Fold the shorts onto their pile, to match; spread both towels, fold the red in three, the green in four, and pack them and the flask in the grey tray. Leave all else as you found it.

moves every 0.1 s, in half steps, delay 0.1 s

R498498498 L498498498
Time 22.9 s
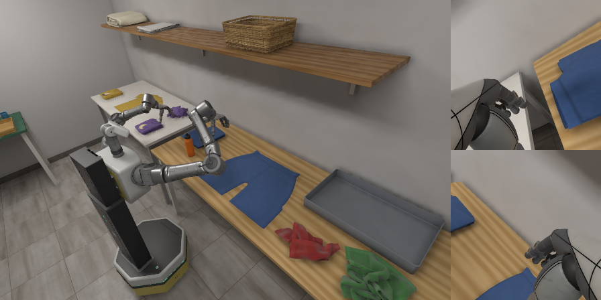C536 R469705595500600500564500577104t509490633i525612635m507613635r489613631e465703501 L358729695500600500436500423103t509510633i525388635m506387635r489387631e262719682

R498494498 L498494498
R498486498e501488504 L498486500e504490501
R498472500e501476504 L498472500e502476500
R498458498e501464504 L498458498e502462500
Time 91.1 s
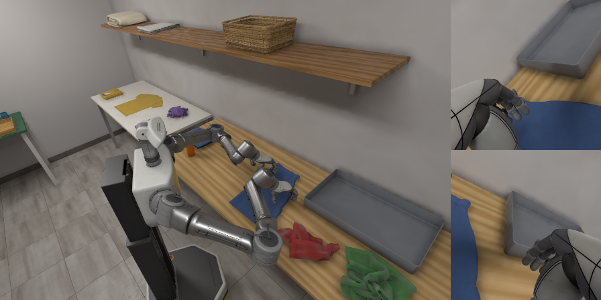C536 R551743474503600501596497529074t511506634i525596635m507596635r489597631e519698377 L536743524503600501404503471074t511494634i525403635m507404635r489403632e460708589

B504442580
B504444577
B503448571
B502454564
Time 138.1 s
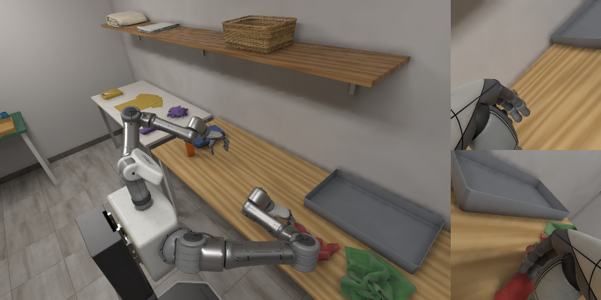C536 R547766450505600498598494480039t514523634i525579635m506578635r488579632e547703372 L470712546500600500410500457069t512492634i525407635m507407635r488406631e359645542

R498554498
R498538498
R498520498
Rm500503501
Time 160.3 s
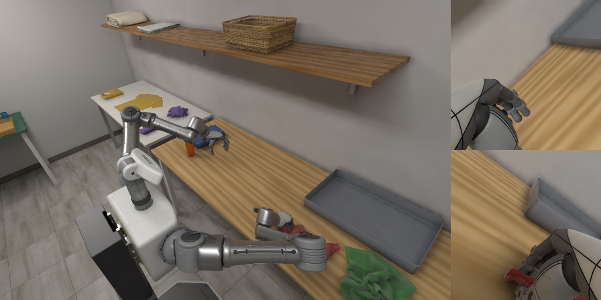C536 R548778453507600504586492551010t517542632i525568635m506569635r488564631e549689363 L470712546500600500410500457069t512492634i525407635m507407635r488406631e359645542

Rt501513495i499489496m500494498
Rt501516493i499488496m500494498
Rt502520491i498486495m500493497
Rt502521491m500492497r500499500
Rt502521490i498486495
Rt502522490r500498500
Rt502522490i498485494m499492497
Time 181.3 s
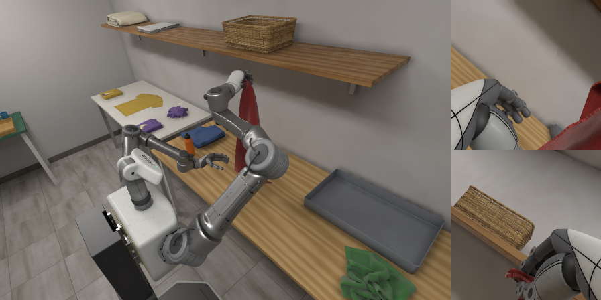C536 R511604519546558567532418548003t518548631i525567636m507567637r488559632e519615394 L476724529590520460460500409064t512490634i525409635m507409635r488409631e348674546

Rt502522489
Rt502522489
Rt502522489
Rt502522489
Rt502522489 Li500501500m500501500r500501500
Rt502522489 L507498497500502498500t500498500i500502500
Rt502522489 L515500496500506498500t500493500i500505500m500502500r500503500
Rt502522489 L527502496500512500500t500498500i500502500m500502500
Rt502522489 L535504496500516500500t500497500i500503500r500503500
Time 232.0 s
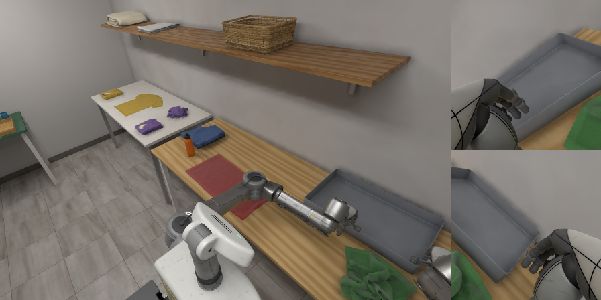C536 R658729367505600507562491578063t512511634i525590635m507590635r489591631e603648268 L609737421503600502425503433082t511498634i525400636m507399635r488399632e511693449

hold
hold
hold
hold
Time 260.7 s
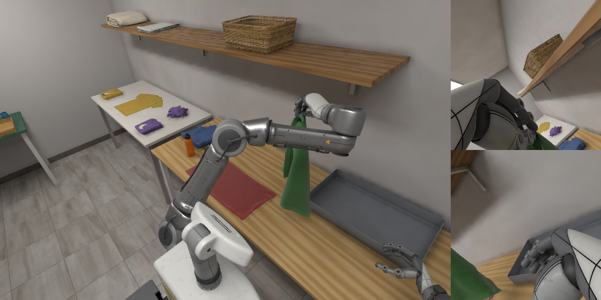C536 R617711370429529565568500574063t512511634i525590635m507591635r489591631e595693240 L562612457474574562529567432000t519450632i527439636m506439635r489446632e492600407

Lt502476487
Lt502476487
Lt502476487
Lt502476487
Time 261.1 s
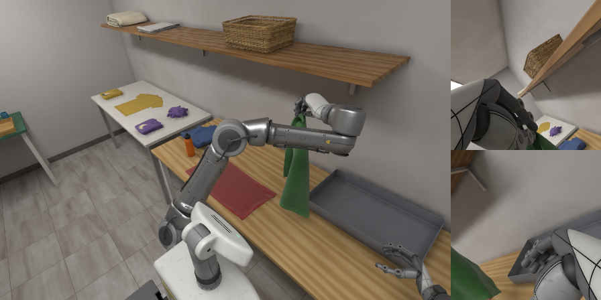C536 R617711370429529565568500574063t512511634i525590635m507591635r489591631e595693240 L562612457474574562529567432000t519450632i527439636m506439635r489446632e492600407

Lt502476487
Lt502476487
Lt502476487
Lt502476487
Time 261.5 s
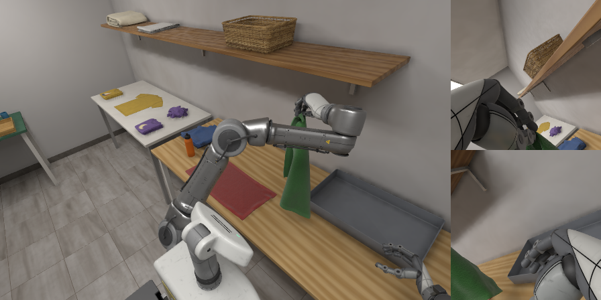C536 R617711370429529565568500574063t512511634i525590635m507591635r489591631e595693240 L562612457474574562529567432000t519450632i527439636m506439635r489446632e492600407

Lt502476487
Lt502476487
Lt502476487
Lt502476487
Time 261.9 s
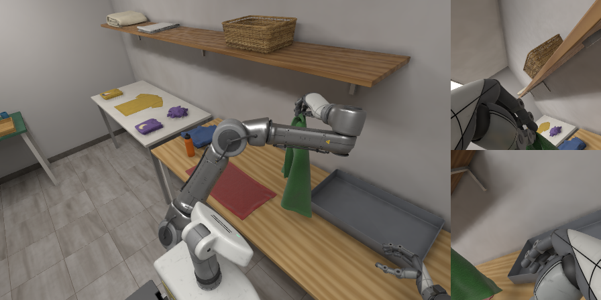C536 R617711370429529565568500574063t512511634i525590635m507591635r489591631e595693240 L562612457474574562529567432000t519450632i527439636m506439635r489446632e492600407

Lt502476487
Lt502476487
Lt502476487
Lt502476487
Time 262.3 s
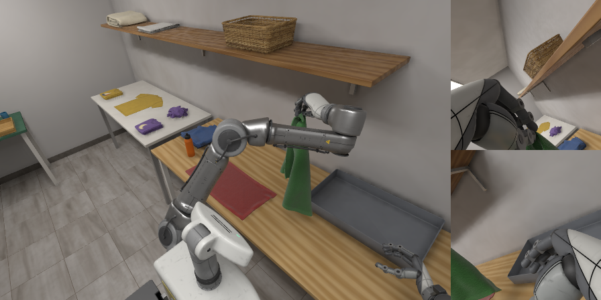C536 R617711370429529565568500574063t512511634i525590635m507591635r489591631e595693240 L562612457474574562529567432000t519450632i527439636m506439635r489446632e492600407

Lt502476487
Lt502476487
Lt502476487
Lt502476487
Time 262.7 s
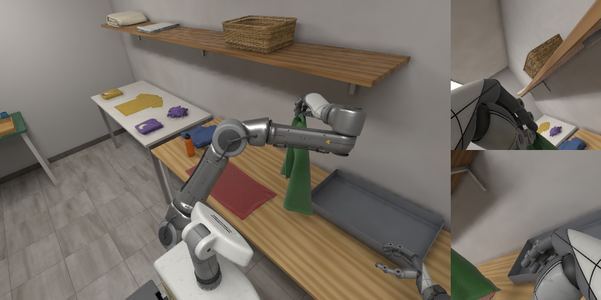C536 R617711370429529565568500574063t512511634i525590635m507591635r489591631e595693240 L562612457474574562529567432000t519450632i527439636m506439635r489446632e492600407

Lt502476487
Lt502476487
Lt502476487
Lt502476487
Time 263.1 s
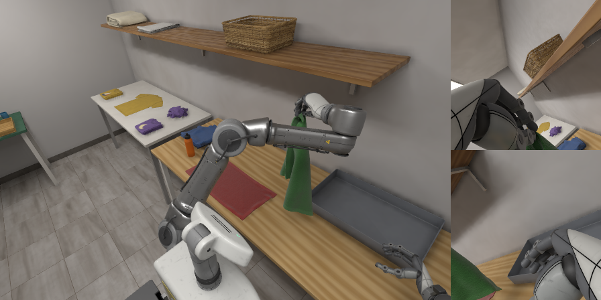C536 R617711370429529565568500574063t512511634i525590635m507591635r489591631e595693240 L562612457474574562529567432000t519450632i527439636m506439635r489446632e492600407

Lt502476487
Lt502476487
Lt502476487
Lt502476487
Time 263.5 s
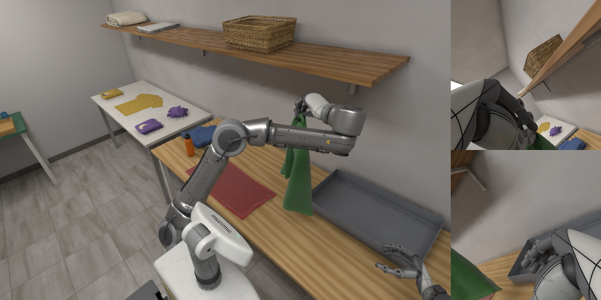C536 R617711370429529565568500574063t512511634i525590635m507591635r489591631e595693240 L562612457474574562529567432000t519450632i527439636m506439635r489446632e492600407

Lt502476487
Lt502476487
Lt502476487
Lt502476487
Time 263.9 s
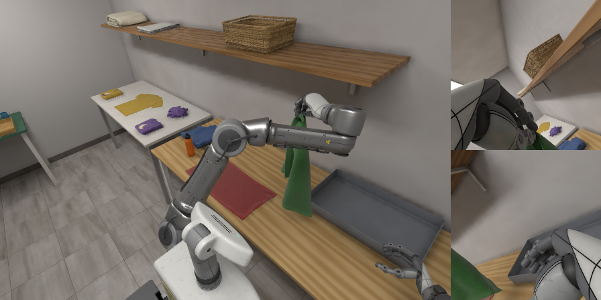C536 R617711370429529565568500574063t512511634i525590635m507591635r489591631e595693240 L562612457474574562529567432000t519450632i527439636m506439635r489446632e492600407

Lt502476487
Lt502476487
Lt502476487
Lt502476487
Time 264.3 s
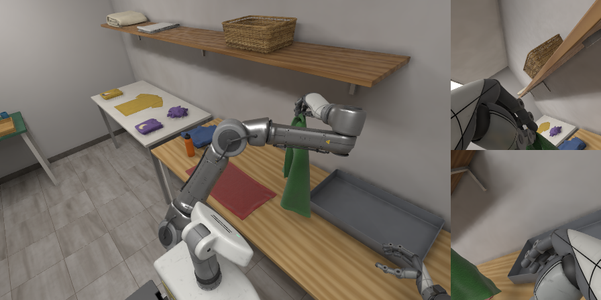C536 R617711370429529565568500574063t512511634i525590635m507591635r489591631e595693240 L562612457474574562529567432000t519450632i527439636m506439635r489446632e492600407

Lt502476487
Lt502476487
Lt502476487
Lt502476487
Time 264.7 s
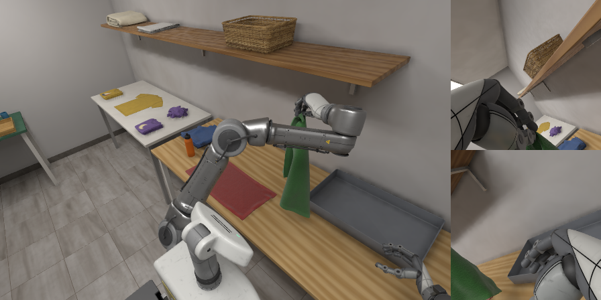C536 R617711370429529565568500574063t512511634i525590635m507591635r489591631e595693240 L562612457474574562529567432000t519450632i527439636m506439635r489446632e492600407

Lt502476487
Lt502476487
Lt502476487
Lt502476487
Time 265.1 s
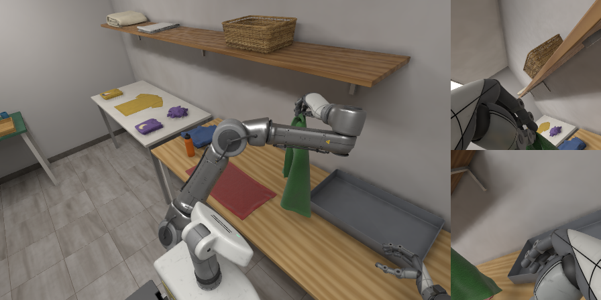C536 R617711370429529565568500574063t512511634i525590635m507591635r489591631e595693240 L562612457474574562529567432000t519450632i527439636m506439635r489446632e492600407

Lt502476487
Lt502476487
Lt502476487
Lt502476487
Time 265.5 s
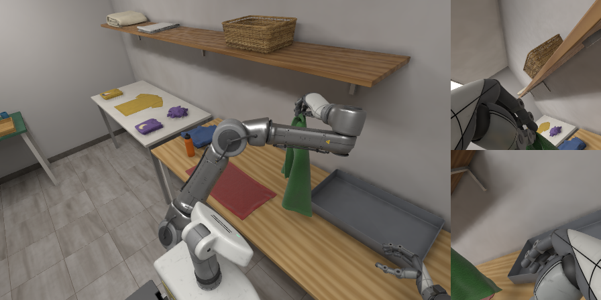C536 R617711370429529565568500574063t512511634i525590635m507591635r489591631e595693240 L562612457474574562529567432000t519450632i527439636m506439635r489446632e492600407

Lt502476487
Lt502476487
Lt502476487
Lt502476487
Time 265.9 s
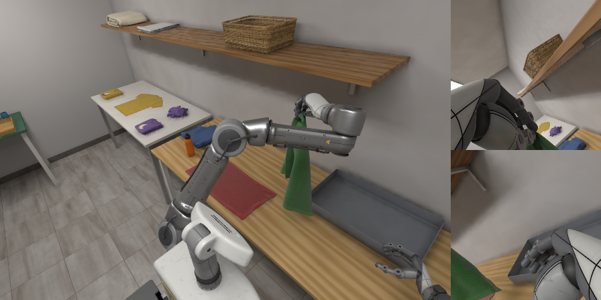C536 R617711370429529565568500574063t512511634i525590635m507591635r489591631e595693240 L562612457474574562529567432000t519450632i527439636m506439635r489446632e492600407

Lt502476487
Lt502476487
Lt502476487
Lt502476487
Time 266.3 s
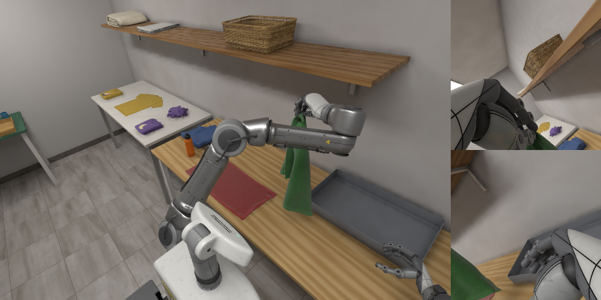C536 R617711370429529565568500574063t512511634i525590635m507591635r489591631e595693240 L562612457474574562529567432000t519450632i527439636m506439635r489446632e492600407

Lt502476487
L493498505t502476487
L483498516t502476487e497496493
L473498532500498500500t502476487e489490494
L458498548500496500500t502476487e480490511
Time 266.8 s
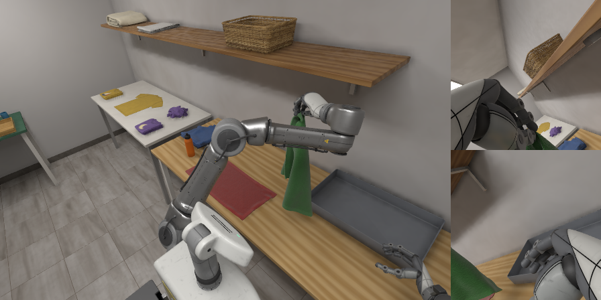C536 R617711370429529565568500574063t512511634i525590635m507591635r489591631e595693240 L560613459474574562529567432000t519450632i527439636m506439635r489446632e491599407

L450498561500496500500t502476487e475494530
L447498566500496500500t502476487e472496538
L449498565500494498500t502476487e474498536
L449498563t502476487e474498534
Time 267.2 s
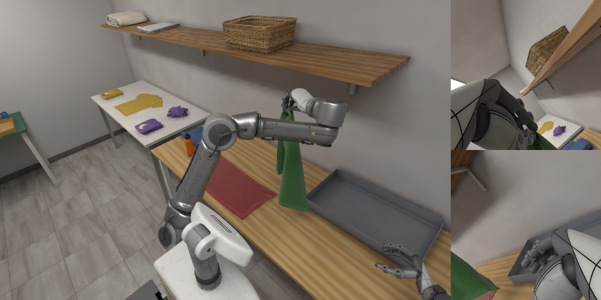C536 R617711370429529565568500574063t512511634i525590635m507591635r489591631e595693240 L551612472472574561531567433000t519450632i527439636m506439635r489446632e484597411

L452498561500496500500t502476487e473502542
L450498561500496500500t502476487e472508546
L449500563500494500500t502476487e475508545
L449500567t502476487e476508537
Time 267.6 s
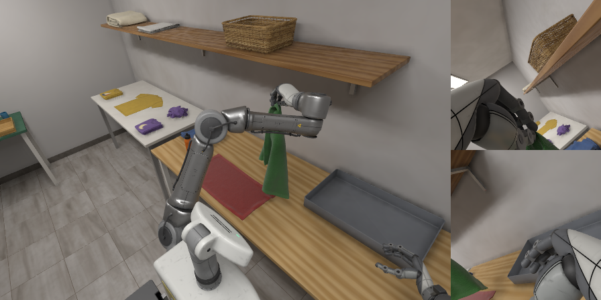C536 R617711370429529565568500574063t512511634i525590635m507591635r489591631e595693240 L542613484470574560533567433000t519450632i527439636m506439635r489446632e477596419

L449498565500496500500t502476487e476506533
L449498563500496500500t502476487e477508531
L450496561500494500500t502476487e479508531
L449498563t502476487e481510531
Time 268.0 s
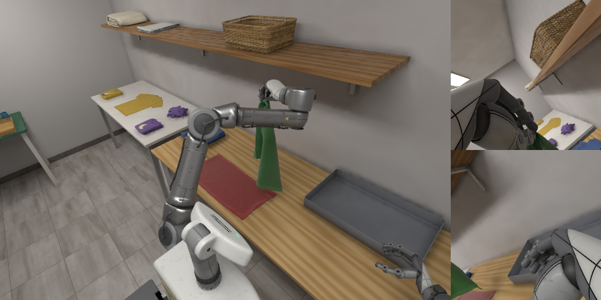C536 R617711370429529565568500574063t512511634i525590635m507591635r489591631e595693240 L532612497468575559535567434000t519450632i527439636m506439635r489446632e470597426

L451498563502496498500t502476487e479510531
L449500563502496498500t502476487
L449498563500496500500t502476487
L449498563500496500500t502476487e480528547
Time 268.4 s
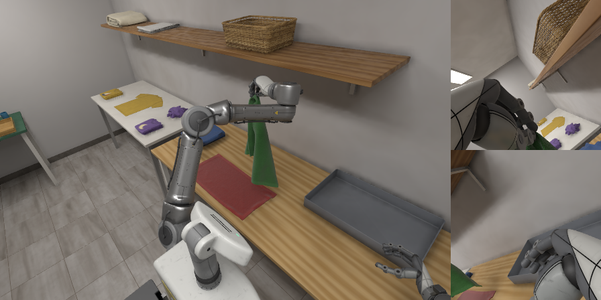C536 R617711370429529565568500574063t512511634i525590635m507591635r489591631e595693240 L523613510467574558538567436000t519450632i527439636m506439635r489446632e464599433

L449498563500494500500t502476487e479534553
L449500565t502476487
L449500565502496500500t502476487e481530543
L449498563502496500500t502476487e485532540
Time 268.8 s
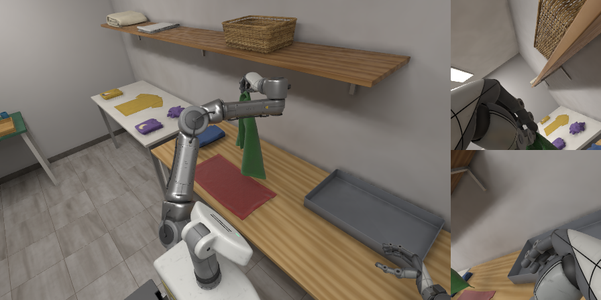C536 R617711370429529565568500574063t512511634i525590635m507591635r489591631e595693240 L513612524465575556539567436000t519450632i527439636m506439635r489446632e459604442

L449498563502494500500t502476487e488532537
L449498563t502476487e490532537
L452500557500496498500t502476487e493530533
L460500546t502476487e496526526
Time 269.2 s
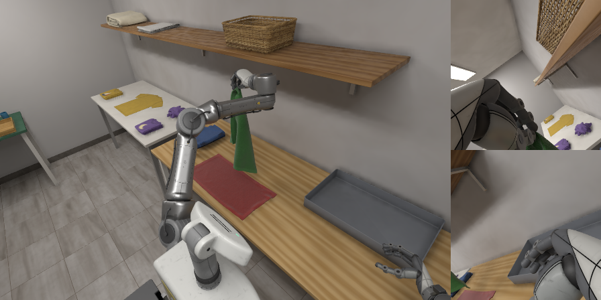C536 R617711370429529565568500574063t512511634i525590635m507591635r489591631e595693240 L503612536463574555541567438000t519450632i527439636m506439635r489446632e455610449

L473498530502498500500t502476487e501520518
L486498514t502476487
Lt502476487
Lt502476487
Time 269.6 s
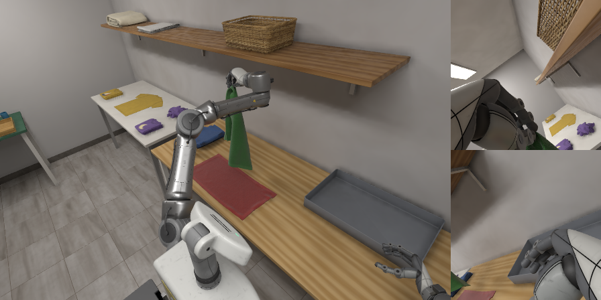C536 R617711370429529565568500574063t512511634i525590635m507591635r489591631e595693240 L499612542462574555542567439000t519450632i527439636m506439635r489446632e453613453

Lt502476487
Lt502476487
Lt502476487
Lt502476487
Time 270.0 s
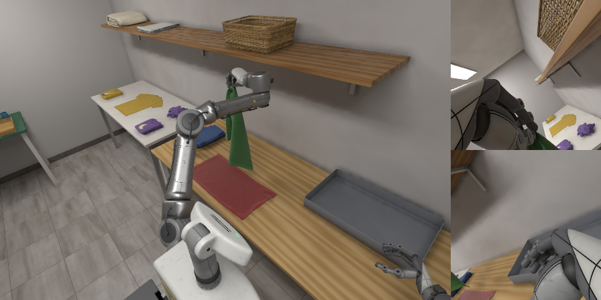C536 R617711370429529565568500574063t512511634i525590635m507591635r489591631e595693240 L499612542462574555542567439000t519450632i527439636m506439635r489446632e453613453

Lt502476487
Lt502476487
Lt502476487
Lt502476487
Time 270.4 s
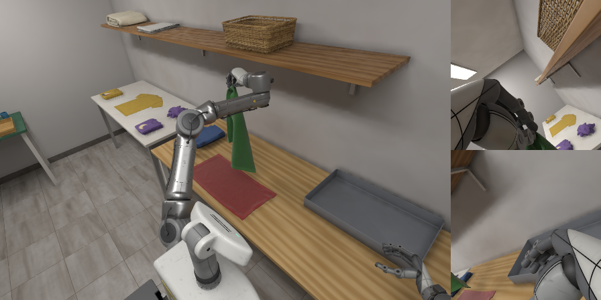C536 R617711370429529565568500574063t512511634i525590635m507591635r489591631e595693240 L499612542462574555542567439000t519450632i527439636m506439635r489446632e453613453

Lt502476487
Lt502476487
Lt502476487
Lt502476487
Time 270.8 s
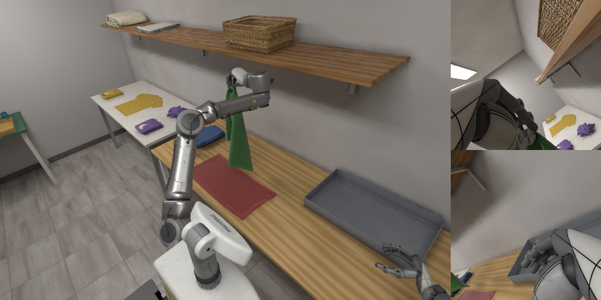C536 R617711370429529565568500574063t512511634i525590635m507591635r489591631e595693240 L499612542462574555542567439000t519450632i527439636m506439635r489446632e453613453

Lt502476487
Lt502476487
Lt502476487
Lt502476487
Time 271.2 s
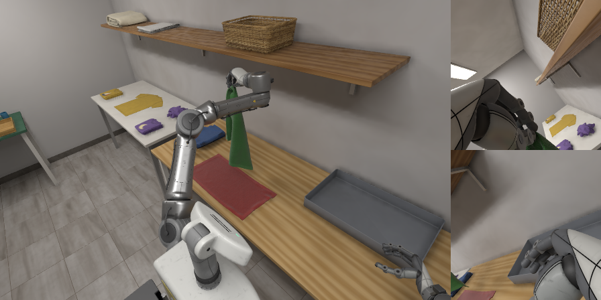C536 R617711370429529565568500574063t512511634i525590635m507591635r489591631e595693240 L499612542462574555542567439000t519450632i527439636m506439635r489446632e453613453

Lt502476487
Lt502476487
Lt502476487
Lt502476487
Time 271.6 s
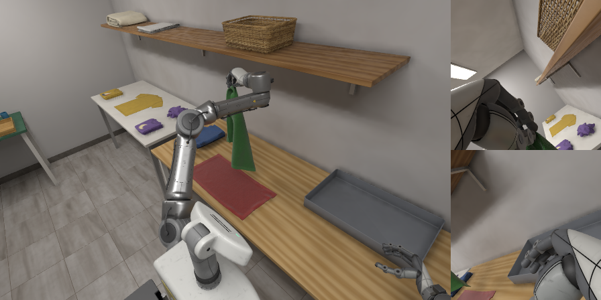C536 R617711370429529565568500574063t512511634i525590635m507591635r489591631e595693240 L499612542462574555542567439000t519450632i527439636m506439635r489446632e453613453

Lt502476487
Lt502476487
Lt502476487
Lt502476487
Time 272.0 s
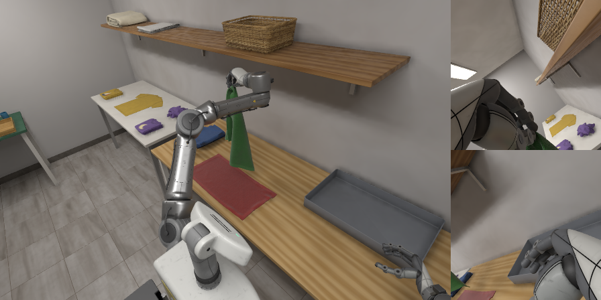C536 R617711370429529565568500574063t512511634i525590635m507591635r489591631e595693240 L499612542462574555542567439000t519450632i527439636m506439635r489446632e453613453

Lt502476487
Lt502476487
Lt502476487
Lt502476487
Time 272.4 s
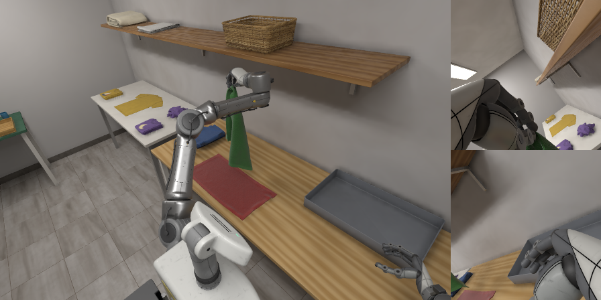C536 R617711370429529565568500574063t512511634i525590635m507591635r489591631e595693240 L499612542462574555542567439000t519450632i527439636m506439635r489446632e453613453

Lt502476487
Lt502476487
Lt502476487
Lt502476487
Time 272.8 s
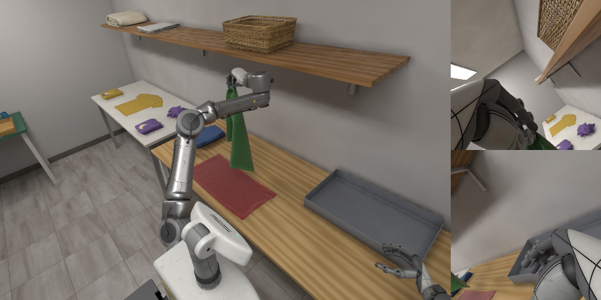C536 R617711370429529565568500574063t512511634i525590635m507591635r489591631e595693240 L499612542462574555542567439000t519450632i527439636m506439635r489446632e453613453

Lt502476487
Lt502476487
Lt502476487
Lt502476487
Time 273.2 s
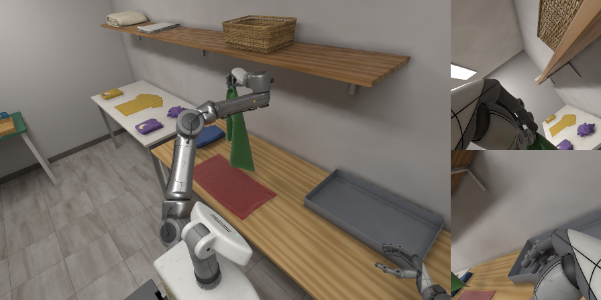C536 R617711370429529565568500574063t512511634i525590635m507591635r489591631e595693240 L499612542462574555542567439000t519450632i527439636m506439635r489446632e453613453

Lt502476487
Lt502476487
Lt502476487
Lt502476487
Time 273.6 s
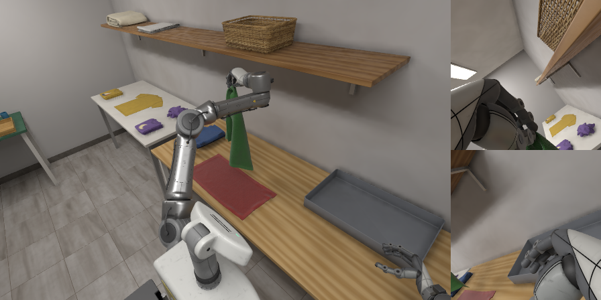C536 R617711370429529565568500574063t512511634i525590635m507591635r489591631e595693240 L499612542462574555542567439000t519450632i527439636m506439635r489446632e453613453

Lt502476487
Lt502476487
Lt502476487
Lt502476487
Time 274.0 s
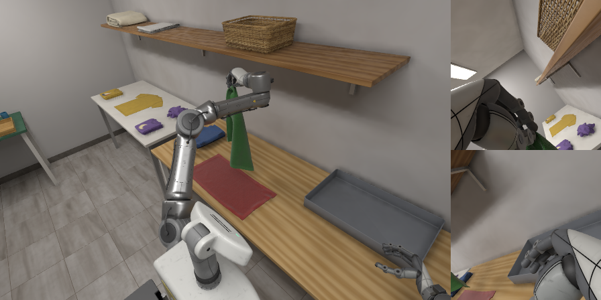C536 R617711370429529565568500574063t512511634i525590635m507591635r489591631e595693240 L499612542462574555542567439000t519450632i527439636m506439635r489446632e453613453

Lt502476487
Lt502476487
Lt502476487
Lt502476487
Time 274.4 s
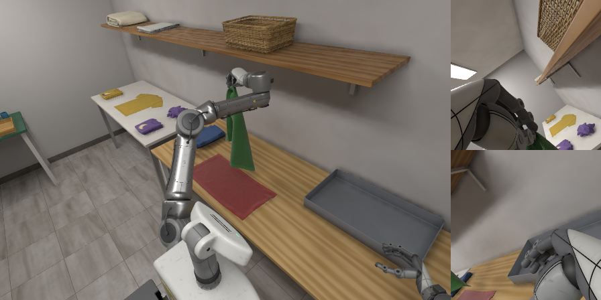C536 R617711370429529565568500574063t512511634i525590635m507591635r489591631e595693240 L499612542462574555542567439000t519450632i527439636m506439635r489446632e453613453

Lt502476487
Lt502476487
Lt502476487
Lt502476487
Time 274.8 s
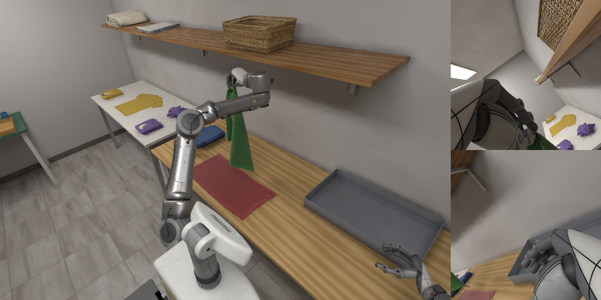C536 R617711370429529565568500574063t512511634i525590635m507591635r489591631e595693240 L499612542462574555542567439000t519450632i527439636m506439635r489446632e453613453

Lt502476487
Lt502476487
Lt502476487
Lt502476487
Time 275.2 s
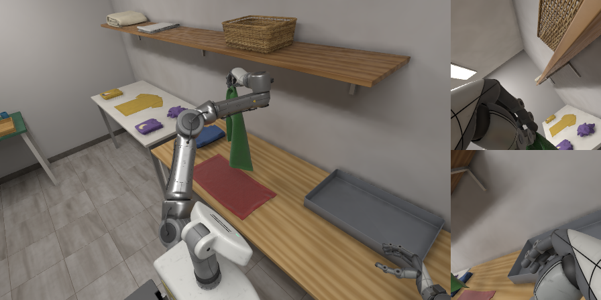C536 R617711370429529565568500574063t512511634i525590635m507591635r489591631e595693240 L499612542462574555542567439000t519450632i527439636m506439635r489446632e453613453

Lt502476487
Lt502476487
Lt502476487
Lt502476487
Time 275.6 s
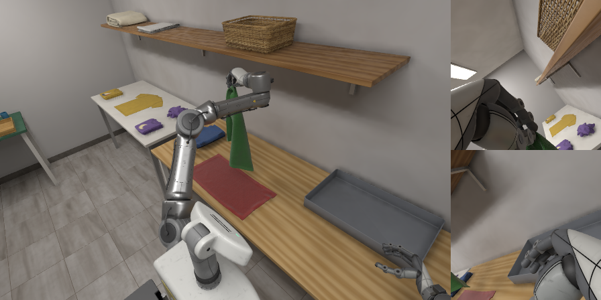C536 R617711370429529565568500574063t512511634i525590635m507591635r489591631e595693240 L499612542462574555542567439000t519450632i527439636m506439635r489446632e453613453

Lt502476487
Lt502476487
Lt502476487
Lt502476487
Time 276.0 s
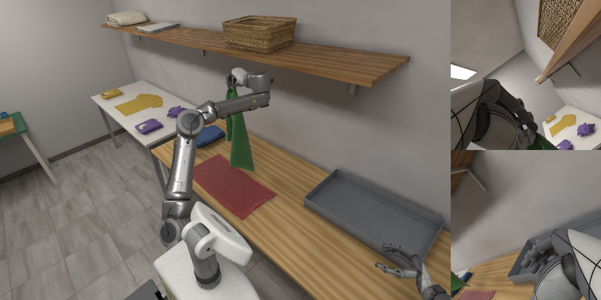C536 R617711370429529565568500574063t512511634i525590635m507591635r489591631e595693240 L499612542462574555542567439000t519450632i527439636m506439635r489446632e453613453

Lt502476487
Lt502476487
Lt502476487
Lt502476487
